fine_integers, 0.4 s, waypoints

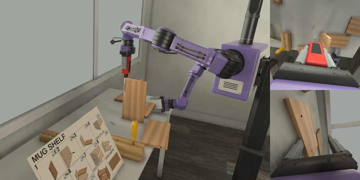R 573 -49 819, 93 28 -24, 24 6 97, 84. L 619 241 1142, 0 0 -100, 25 -97 0, 46. Base. Camera -151 1261 1458, 53 -78 -34, -81 -58 7
57311,-4867,81851,12164,16212,12680,8411,61868,24145,114211,-31159,-3970,17,4602,0,0,0

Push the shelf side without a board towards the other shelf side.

55435,-4975,85336,12345,16198,12810,5017,59273,27517,115903,-31156,-3971,14,3601,-10,0,3
